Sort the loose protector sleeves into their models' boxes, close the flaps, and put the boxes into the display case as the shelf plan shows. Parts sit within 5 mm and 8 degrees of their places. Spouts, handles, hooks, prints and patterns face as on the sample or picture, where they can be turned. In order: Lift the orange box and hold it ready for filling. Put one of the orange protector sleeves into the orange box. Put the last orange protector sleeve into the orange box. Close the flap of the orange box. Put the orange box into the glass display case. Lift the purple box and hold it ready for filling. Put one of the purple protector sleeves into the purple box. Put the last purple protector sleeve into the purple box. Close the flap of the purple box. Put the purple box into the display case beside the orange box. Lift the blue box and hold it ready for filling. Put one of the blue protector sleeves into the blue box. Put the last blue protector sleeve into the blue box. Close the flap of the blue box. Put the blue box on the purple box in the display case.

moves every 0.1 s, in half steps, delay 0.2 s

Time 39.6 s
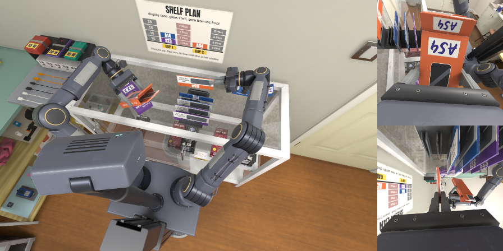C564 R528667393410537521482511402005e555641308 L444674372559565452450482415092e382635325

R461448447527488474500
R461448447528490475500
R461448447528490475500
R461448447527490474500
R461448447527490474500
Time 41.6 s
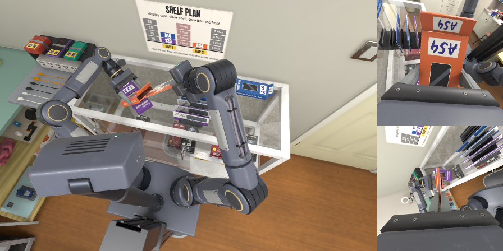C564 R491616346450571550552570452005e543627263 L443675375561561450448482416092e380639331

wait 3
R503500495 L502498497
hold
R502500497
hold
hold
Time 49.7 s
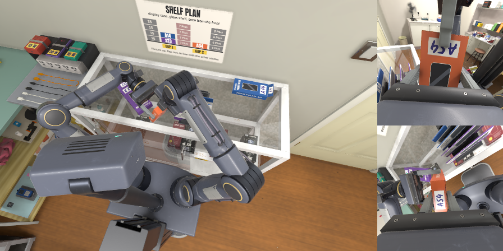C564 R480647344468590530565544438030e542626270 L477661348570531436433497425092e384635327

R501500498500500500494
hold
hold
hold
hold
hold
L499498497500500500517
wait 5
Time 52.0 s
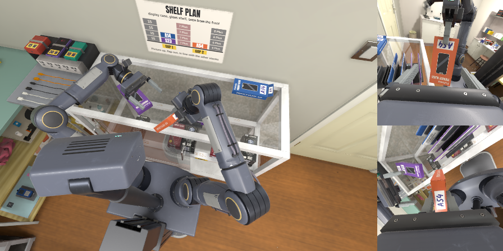C564 R493657337453586518561547436030e544628255 L465658360578533447449484415110e382634322

R583556456486500524500 L486510520486468517500
R582556457488502525500 L486510520484468516500
R581556459489504524500 L486510520484470516500
R581558459491506523500 L485512519484468516500
R579558460492508521500 L486512517486470517500
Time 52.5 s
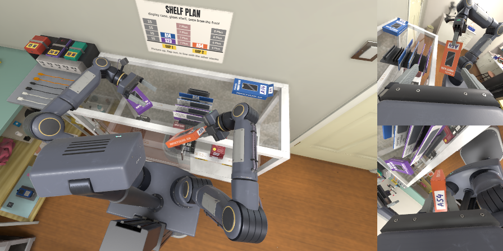C564 R515672326433574507550552430030e540630245 L462661366585539466480465409110e384630313

R580560458493512519500 L485510519486470517500
R579562460496516519500 L485510519486468517500
R576564461500520516500 L485512519484468516500
R572566459501522514500 L485512519484470516500
R567570456503524511500 L482512520486470517500
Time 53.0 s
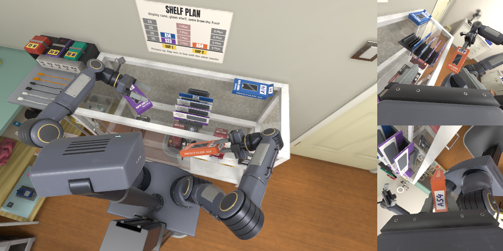C564 R538690315419557512528557423030e539627253 L457665372585550486516450415110e387627304

R563574455505526507500 L483512518486468517500
R559580453509530505500 L481512517486468517500
R553582452511532502500 L483512518484470516500
R544586452511534497500 L482510520484468516500
R535588451512532495500 L481510517486468517500
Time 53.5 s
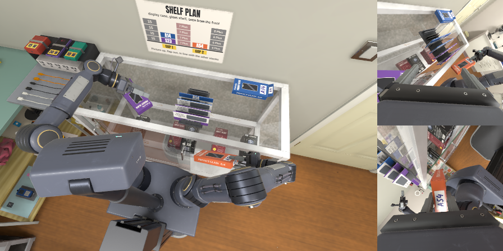C564 R554707304419548533505563422030e545627269 L453668377579561501544444429110e388626300

R527590449514532492500 L481512517486470517500
R522594450516532488500 L481512517484470516500
R518596453517532487500 L479512516484468516500
R514596455518528485500 L479512516486468517500
R509598457519528483500 L479512516486470517500
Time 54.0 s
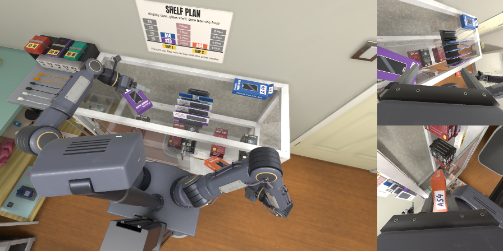C564 R564734290439545565484574434030e573646285 L448671383565575513572445457110e389626300

R507598460519528483500e584614454 L479510516485470514500
R507600465520528481500e573624441 L478510515484468516500
R506602469518526480500e558624432 L478512515486468517500
R504602472520526481500e542624423 L478512515486470517500
R504604477521526480500e527632414 L478512515484468516500
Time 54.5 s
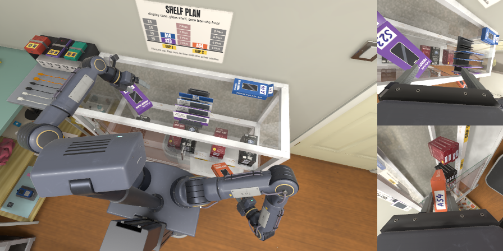C564 R566758281463539584481586452030e592671275 L444674387550585518586452485110e388627303

R506606482523526481500e507620396 L479512513484468516500
R509602489522524482500e493614401 L479510513486468517500
R510604494524524482500e475620403 L479510513486468517500
R512604500524524482500e461622411 L478512515484468516500
R514600504523524483500 L476512514484468516500
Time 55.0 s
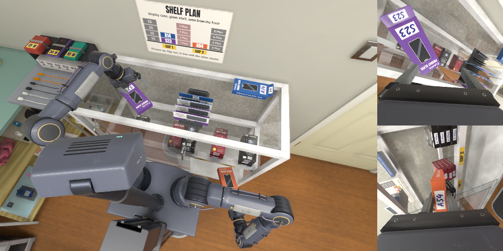C564 R568786275489525596488596474030e597704251 L438678391531594517593466517110e386629310

R515592506523522488500 L477510512484468516500
R511574509519518490500 L479510513484470516500
R508550507513512494500 L479510513484470516500e505516547
R505526503505506496500 L480510511487472515500e505516542
L483508509488474514500
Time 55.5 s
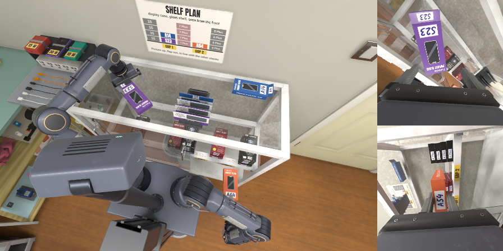C564 R572811277511503599498600497030e585736235 L433680395512599509587485547110e387631322

L488504505491480511500
R498498499502500501500 L492502502494488506500
L495502501
hold
L498500499500500500500
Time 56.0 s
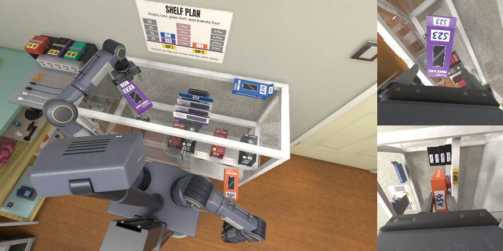C564 R573815277514500599500600500030e582740234 L429682397501600500576499565110e389634330

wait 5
R497498501 L496500500
R496498502
hold
hold
hold
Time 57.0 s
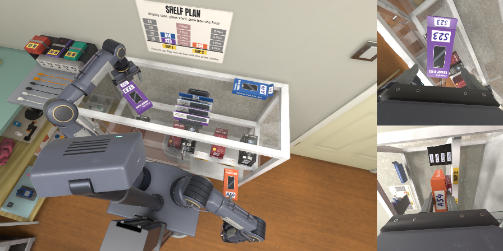C564 R572815277514500599499600500030e582740234 L429683397501600500576500565110e389634330

R498504508501502498500
R496512519501504498500
R493522535500506500500
R493530549498508499500
R491532559498508499500
R492530562500508500500
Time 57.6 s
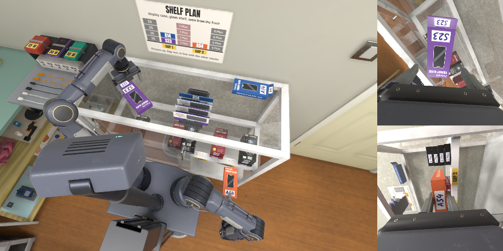C564 R572817282516500599500600500030e581743236 L429683397501600500576500565110e389634330

R498526568500506500500
R506520573500504500500e505522540
R513512577e511512545
R516508581e512508546 L498498499
R518504577
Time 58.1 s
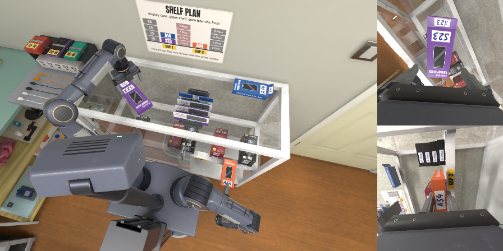C564 R572825299522500597500600500030e581750243 L429683397501600500576500565110e389634330

R517504575
R515504571
R513504565
R510502554
R507504543
